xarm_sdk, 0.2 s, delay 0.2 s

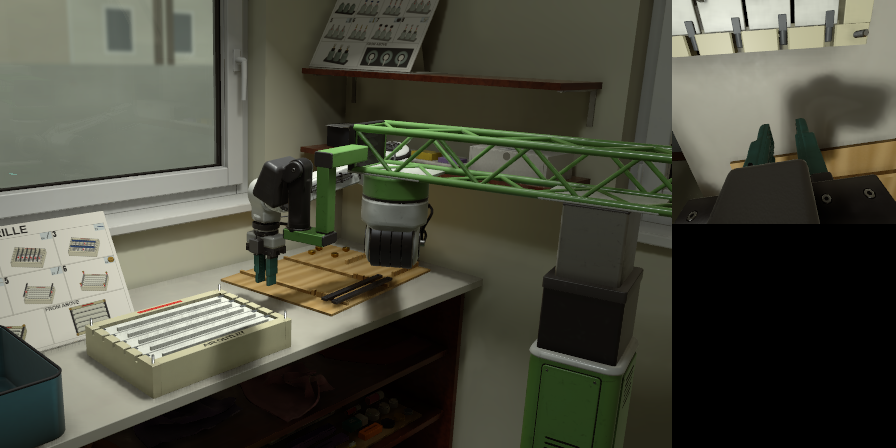R 716 -49 102, 0 0 -100, 100 -8 0, 27. Base. Camera -322 1280 678, 51 -82 -25, -84 -54 3
arm.set_servo_cartesian([715.7, -49.2, 102.1, -179.8, -0.1, 85.5])
arm.set_gripper_position(245)
base.move(0.0, 0.0, 0.0)

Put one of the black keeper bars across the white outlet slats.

arm.set_servo_cartesian([679.5, -143.3, 93.4, -179.9, 0.1, 87.0])
